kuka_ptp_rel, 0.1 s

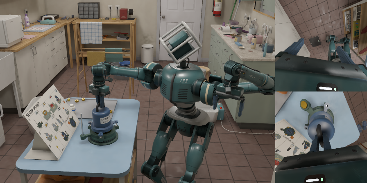R joints 105 47 -85 87 -80 106 35, 495 -269 217, 0 0 -100, -12 99 0, 14. L joints 168 70 -135 102 119 -115 29, 333 401 318, -1 0 -100, 0 -100 0, 110. Torso joints 325. Base. Camera 1560 784 924, -74 -55 -39, -59 80 0

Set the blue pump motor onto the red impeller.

R: PTP_REL {A1 0.45, A2 -0.02, A3 -0.91, A4 0.06, A5 0.33, A6 -0.55, A7 0.00}
R: GRIP(0.0)
L: PTP_REL {A1 0.00, A2 -0.15, A3 0.04, A4 -0.22, A5 0.08, A6 -0.07, A7 -0.10}
SET_torso({t1 -1.2})
